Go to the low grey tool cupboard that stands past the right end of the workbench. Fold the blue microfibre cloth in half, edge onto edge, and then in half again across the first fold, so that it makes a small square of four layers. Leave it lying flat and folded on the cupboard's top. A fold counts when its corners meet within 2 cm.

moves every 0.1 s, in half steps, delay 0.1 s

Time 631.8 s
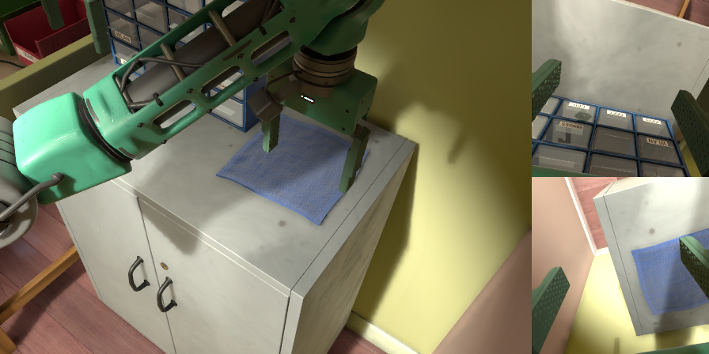C548 R517608361500600500419500558104e436581326 L426609432500600500419500558104e344580397

hold
B500496500
B500485500
B500469500
B500455499
B500445499
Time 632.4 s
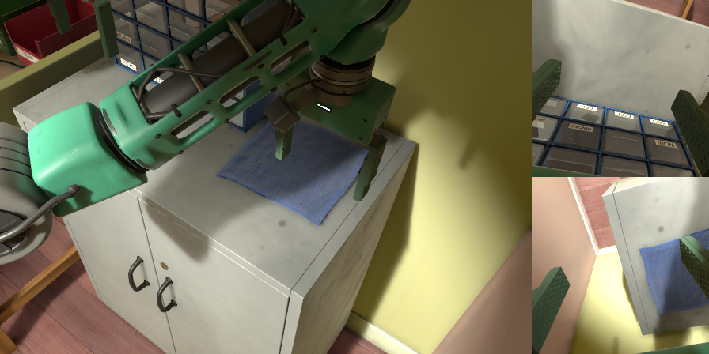C548 R526608354500600500419500558104e445581320 L434609426500600500419500558104e353580391

B500441499
B500440499
B500444499
B500452500
B500465500
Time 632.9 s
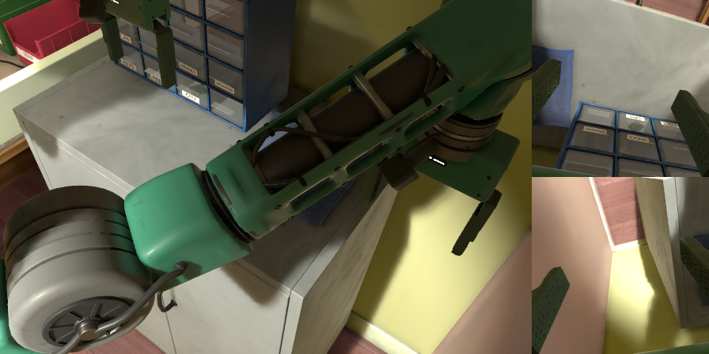C548 R551608336500600500419500559104e469581302 L460609408500600500419500559104e378580373

B500480500
hold
hold
hold
hold
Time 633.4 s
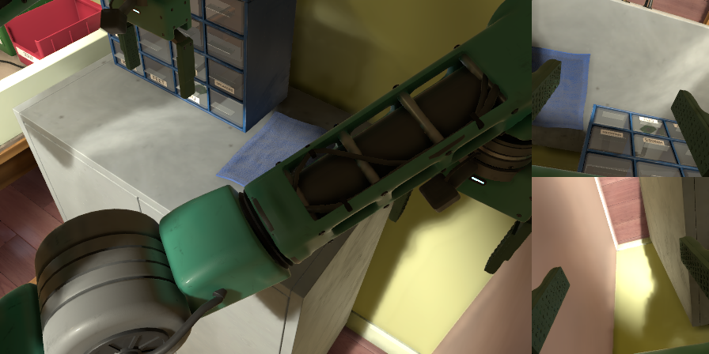C548 R554608333500600500419500559104e473581299 L463609405500600500419500559104e382580370

hold
hold
R494508508500494500460 L503506500500506500460
R490516515500486500460 L507516499500512500460
R481528529500474497460e496510501 L513528499503522500460e511526500
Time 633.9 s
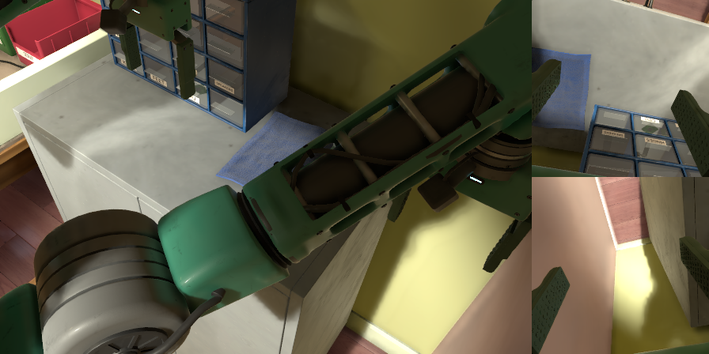C548 R553610335500600500417500555103e473582300 L464611405500600500421500562104e382580370

R476534539500468497460 L517534501503530500500
R470542547502462496460 L521540499503536500460
R469544548502460496460 L521542499503536500460
R469544546500460497460 L520542498503536500460
R470544547500460497460 L520542498503536500460
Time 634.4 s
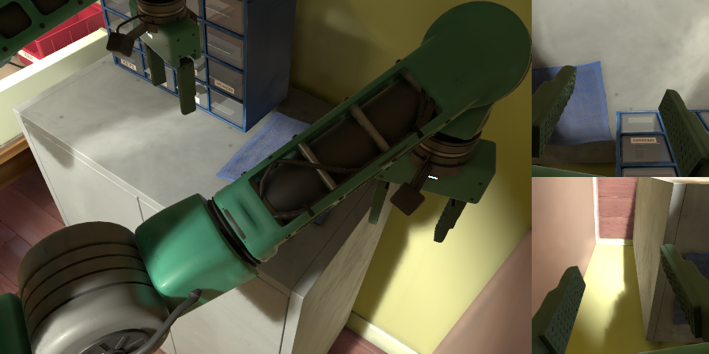C548 R546620345503600501403503526060e467589301 L468620405500600502442498582067e385587370

R470544547500460497468 L521542499504536499461
R470544547503460497500 L521544499506536500500
R470544547503460497500 L521542499504536502500
R470542547500460497500 L523542498503536500500
R469544548500460497500 L524540499503536500500
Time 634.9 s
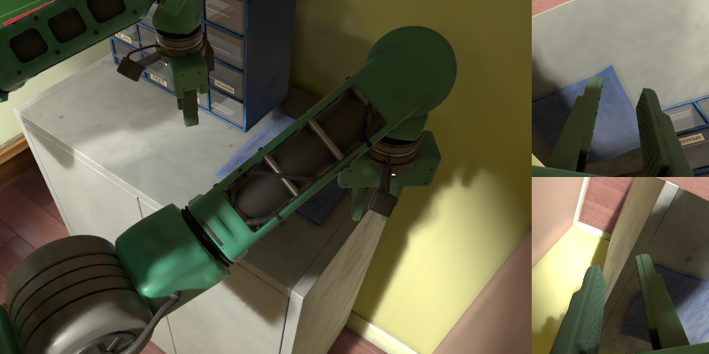C548 R539630357505600503401505491028e462596303 L474631405500600506471495596028e388591370

R470544547500460497500 L521544499503536500500
R471544546502460496500 L521542499503536500500
R471544546502460496500 L521544499504536499500
R472546543503460497500 L520544501504536499500
R476548539501462499500 L517548501503536500500e504508499
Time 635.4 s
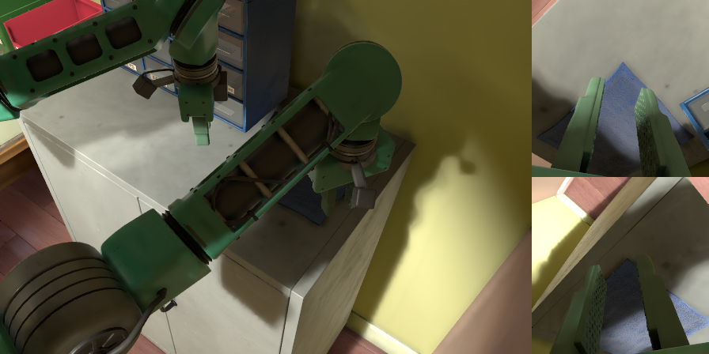C548 R531642369506600506410508457028e458602305 L479642404502600508502492600028e390595369

R480550537500460497500 L517550503503536500500
R485552536500460497500 L518550505503536500500
R486554532502460496500 L515554505503536500500
R491554528502462496500 L515552505503536500500
R492554527502462496500 L514554506504534499500
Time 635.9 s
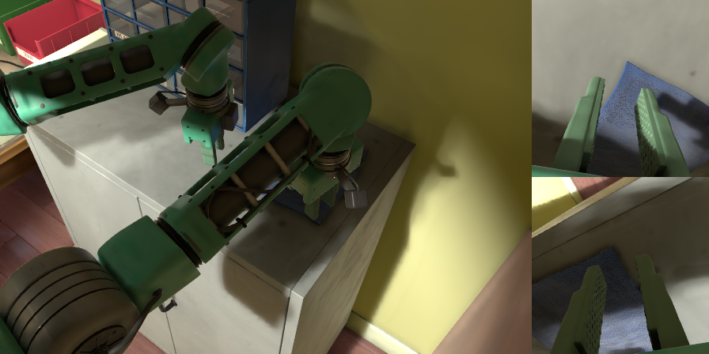C548 R527655377507599508430510429028e457606307 L483655405504599509534490594028e391598369

R492552527501464499500 L512550508504532499500
R494540520501470499500 L510542505503526500500
R497530514501480499500 L508528503500520500500
R498514507501490499500 L504514502
L501504501
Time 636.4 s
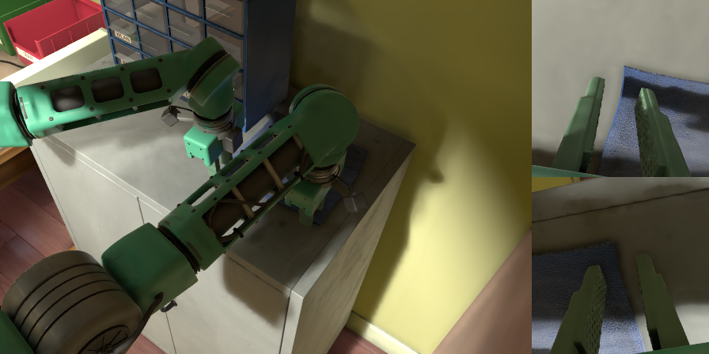C548 R526664382506599510448512416028e457609308 L486664407506599510552489585028e392600370

hold
hold
hold
R503504503 L500504503
R506508503 L501506507
R507508504 L503508509
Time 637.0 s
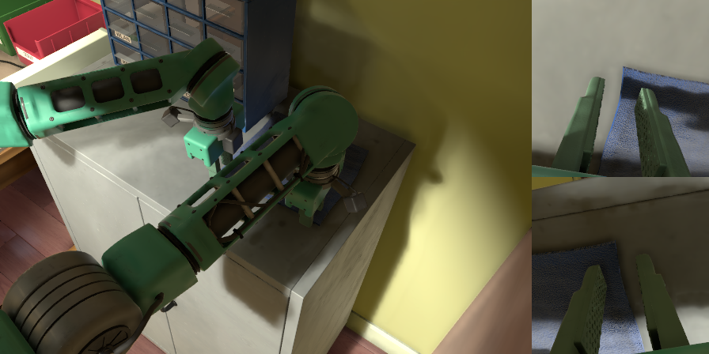C548 R526665382506599510448512415028e457609308 L486665407506599510552489585028e392600370

R508506506 L503508509501500499500
R508508506500498500500 L503510509
R507510504 L501508510
R508508506 L501508510
R510508505 L503508509
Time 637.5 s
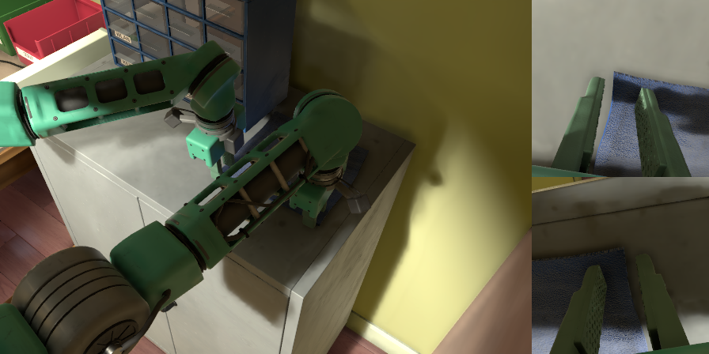C548 R528667384506599510449512415028e459609310 L486667409507599510552488585028e393600371

R506510503 L501510504
R503510500 L500510503
R500512500 L499512501
R499514499 L500512500
R500512500 L501512499
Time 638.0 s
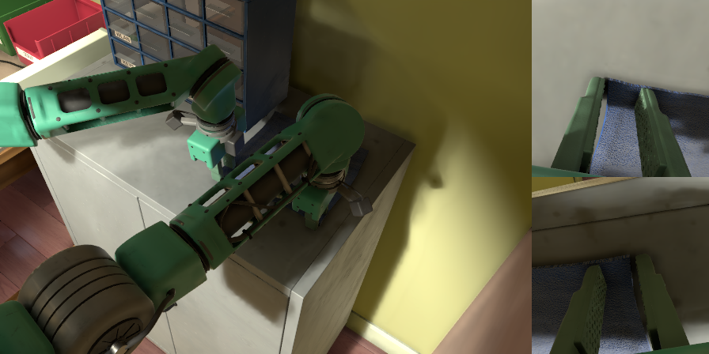C548 R529670384506599510449512415028e459610310 L486670410507599510551488585028e393601372

R500512500 L501512499
R500500500 L500500500
hold
hold
hold
hold
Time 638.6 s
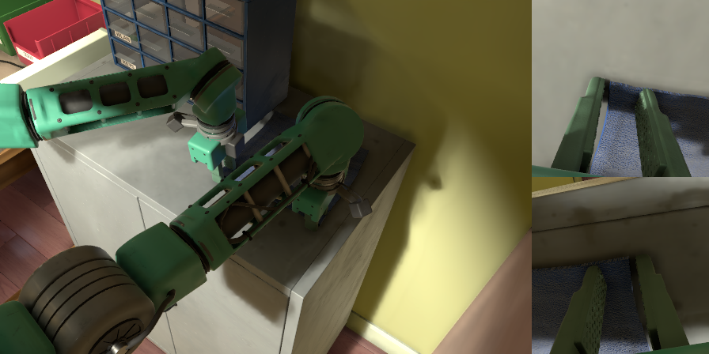C548 R529670384506599510449512415028e459610310 L487670410507599510552488585028e394601372

hold
R499502501500500500486 L499502501501500501486
R499504501500500500478 L499504501501500501490
R499508501 L500506500500500500490
R499510501 L499508499500500500490
L499508501500500500490
L500504500500500500492
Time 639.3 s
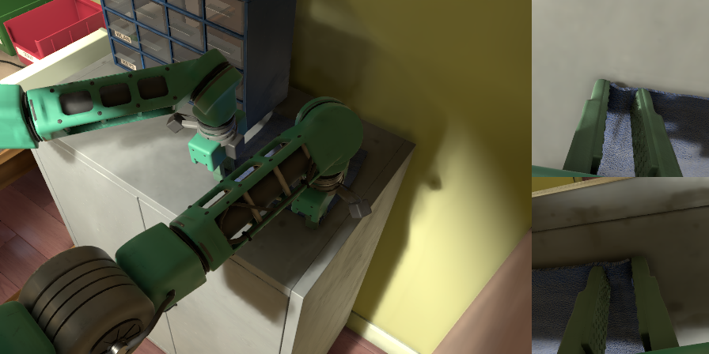C548 R529671385506599510449512415012e459610310 L486671410506599511552488585014e394601372

L499502499500500500493
hold
L499500499500500500497
hold
hold
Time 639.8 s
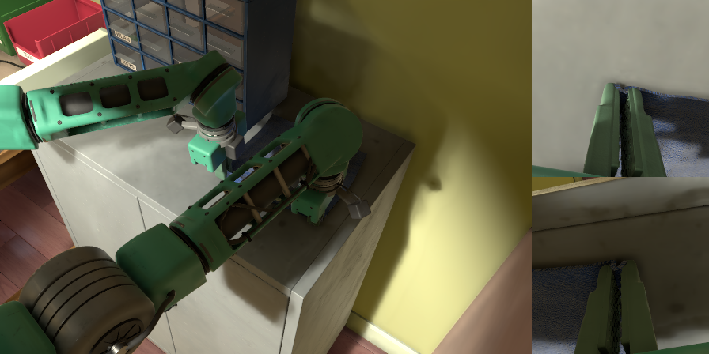C548 R529671385506599510449512415005e459610310 L486671410506599511552487585004e394602371

R493486490499500499500 L493486490
R484470477 L485470478
R469464458 L470466456500500500508
R457472439 L455474440499498501500
R443480422 L443482422
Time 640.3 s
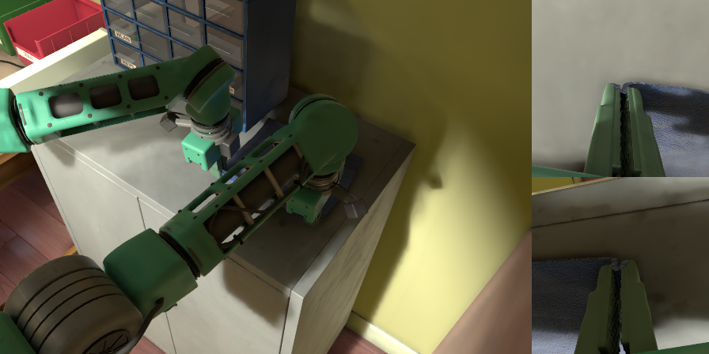C548 R525666379507599510449512415005e453611303 L483666405507599511552487585004e387605367

R437486411e433530428 L437484411e463518475
R437482411e435532430 L435480410
R439474417e437532435 L438472416e454508474
R451468436e452514452 L449470433e447508473
R468470459e473506474 L470470459499500501500
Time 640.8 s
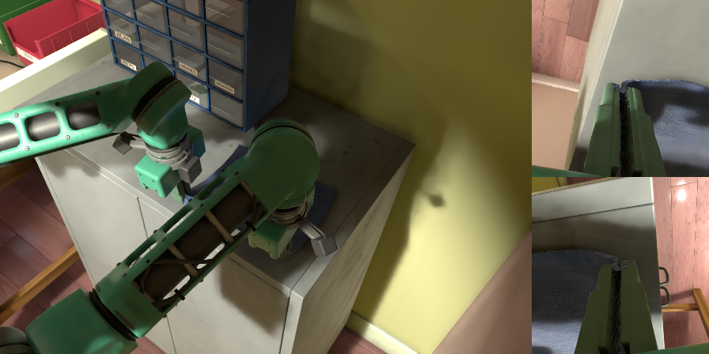C548 R509661358507599510449512415005e437618287 L467661384506599510551488585005e370609358

R494466497497500503500e505498506 L494468497496500501500
R517468530493500504500e537492537 L517468530494500503500
R539468565493500504500 L539468565493500504500
R549476582491500505500 L549476582491500505500
R552498588490500507500 L553498590491500505500
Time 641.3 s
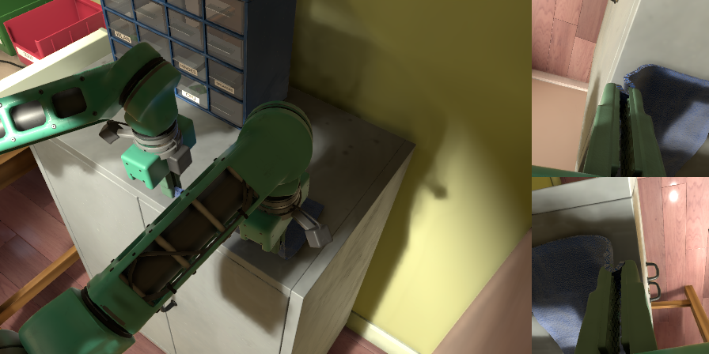C548 R512653362504600506448508415005e446614296 L469653388504600506551493586005e378603362

R551518587491500505500e571466582 L549520585493500504500
R540530567493500504500e550474563 L540530567493500504500
R528528545496500501500 L528526545
R515518522 L513518523497500500500
R504508507500500500500 L504508507
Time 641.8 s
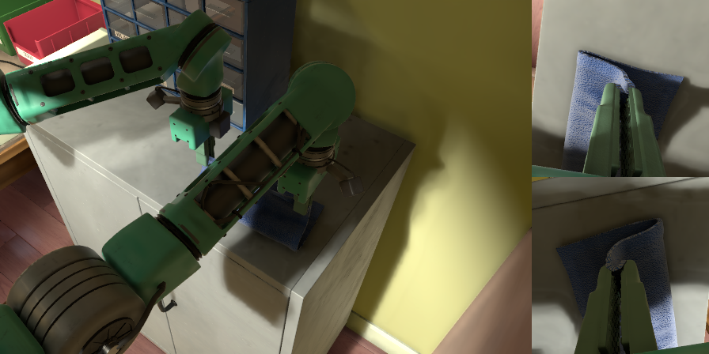C548 R522657379500600499448500414005e458609311 L479657405500600500551500586005e391597372

hold
hold
hold
R501502501 L501502501
R505508512 L505508512
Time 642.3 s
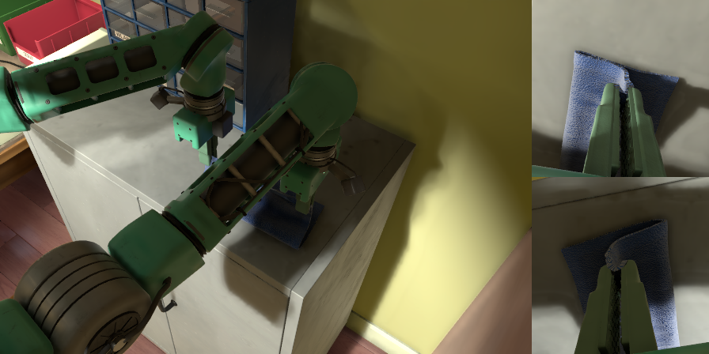C548 R522658380501600500448500414005e458609311 L480658406500600500551500586005e391597372

R510518523 L510518523
R516528537 L516528537501502501500
R517536542501502501500 L518536543
R513540532 L516540532501502499500
R508534517501502499519 L508536517501500499519
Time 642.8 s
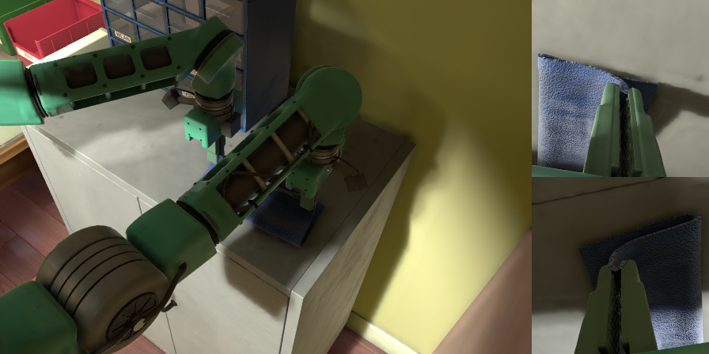C548 R525665388500600500448500415005e463609317 L483665414499600500552500585005e397596376

R501524504 L501526504
R499510501500500500500 Le497510500
hold
hold
hold
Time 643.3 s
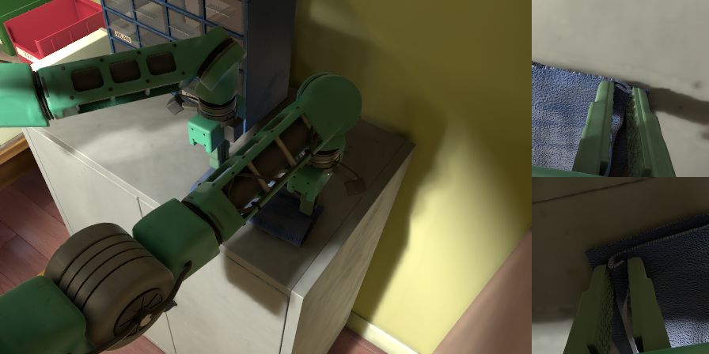C548 R526668388500600500447500415023e463610317 L484668414500600501552500585022e397597377

hold
hold
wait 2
R503484506500504500500 L503482506499500499500
R504468510500510500500 L502466511
R505462512500516503500 L497460517499500499500
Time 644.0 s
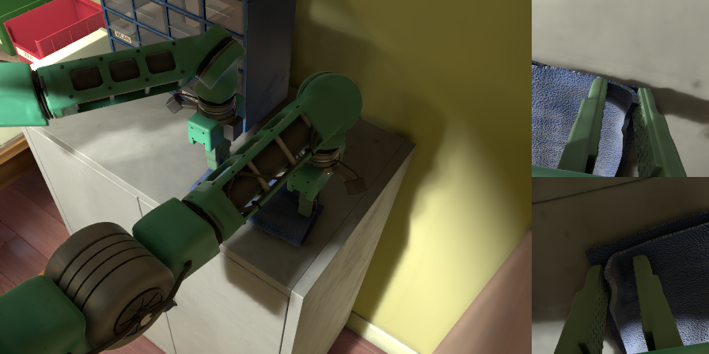C548 R526665389500600500445500417024e464609318 L484665415500600500552500585024e397596377

R504472504498522504500 L482468516499500499500
R502484496498530504500 L461478514497500497500
R499490493498536504509 L447480516496500496540
R497494491500538506500 L438482519496500496540
R499492493500540506500 L438480519497498497540
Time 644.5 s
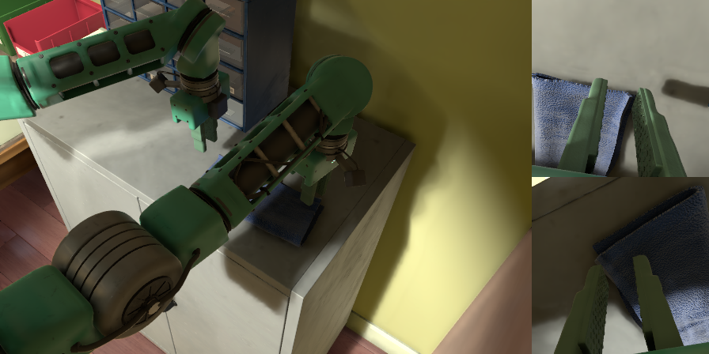C548 R526660389496600500425497434024e466607319 L474658419504600498552500585024e388600378

R500492492500540506500 L440482520497498497540
R500494492497540506500 L438484519497498497538
R499496493497538506500 L440484520499500496500
R499496493500538506500 L438484519497500494500
R499498493500538506500 L440486518496498496500
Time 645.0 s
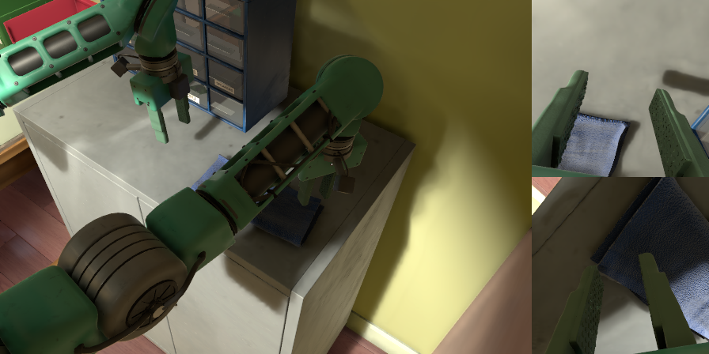C548 R526659387491600501407492463033e467608319 L459654424508600496551499586065e375605376

R500500492498540507500 L440488518497498497500
R500500494497540506500 L443488518497498497500
R500502494498540504500 L444488519497500497500
R497506491498540504500 L443490518496498496500
R499506493500540506500 L443492518
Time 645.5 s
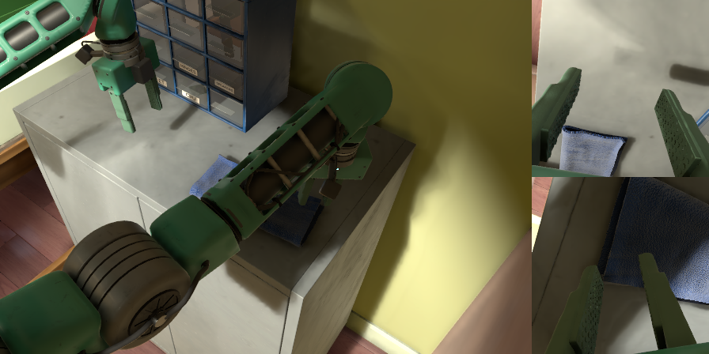C548 R526659385487599503401487497033e467610317 L444651429512599494550500587068e365607375

R500504494500540506500e502504493 L444492516497498497500
R500504494498538507500 L446492518497500497500
R500504494497538506500 L446490518496500496500
R500506494498540504500 L443492518497498497500
R500504494498538504500e497508494 L444492516499498496500e473516495
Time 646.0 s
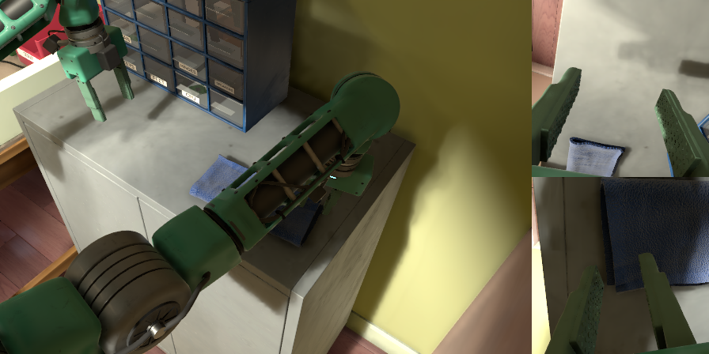C548 R526660384484599507407483531033e468612315 L430648434515598491549500587068e357608373

R499506493500536506500 L447494516497498497500e475514493
R500504494498528504500e499504493 L458494514497500497500e483512497
R500502497500522503500e500498497 L471494510e489506500
L487498504
L496500501
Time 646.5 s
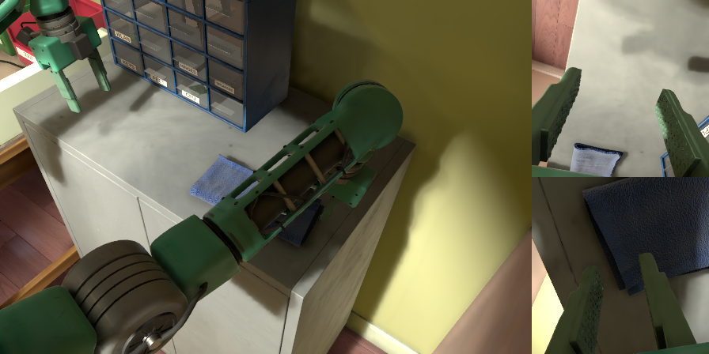C548 R526661383483598510417480551033e467613314 L421647437518598490549500587068e353611372

hold
hold
hold
R497516500
R494534500
R493544498
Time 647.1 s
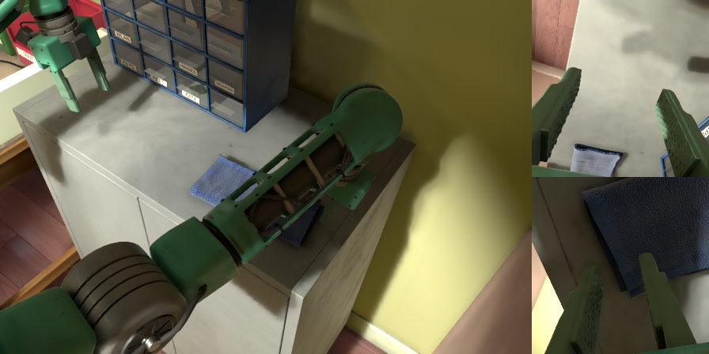C548 R526664383483598510416480551033e467614313 L421647437517598490549500587068e353610372

R496538498500500500483
R500524500
R500514500500500500474
R500508500
R499510499
